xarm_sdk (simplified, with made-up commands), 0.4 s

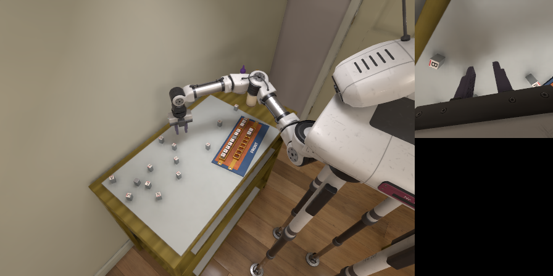R 786 139 86, 0 0 -100, -57 -82 0, 33. Base. Camera 191 680 967, 40 -51 -76, -78 -63 1
arm.set_servo_cartesian([785.9, 138.9, 85.8, 179.8, -0.1, -34.6])
arm.set_gripper_position(259)
base.move(0.0, 0.0, 0.0)

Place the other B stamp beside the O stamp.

arm.set_servo_cartesian([848.7, 203.1, 79.2, 180.1, -0.1, -68.1])
base.move(-0.2, -0.1, 0.0)
